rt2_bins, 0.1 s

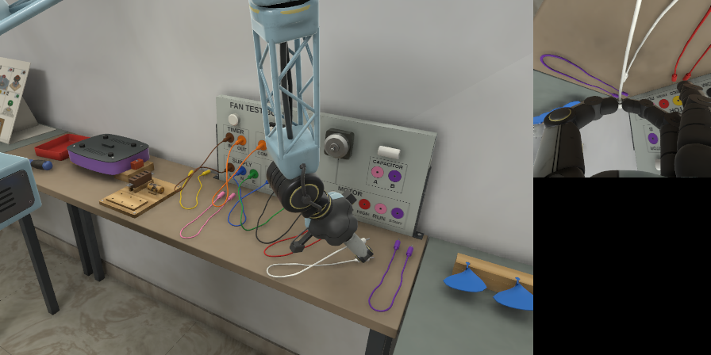R 561 -548 85, 55 -39 -74, 70 70 14, 5, tips 0 -18 158, 30 99 175, 0 10 161, -30 102 173. Camera -171 -590 601, 84 29 -45, 34 -94 2

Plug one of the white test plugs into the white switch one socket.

0 129 134 146 128 128 135 255 128 130 127 128 128 128 128 126 126 128 128 128
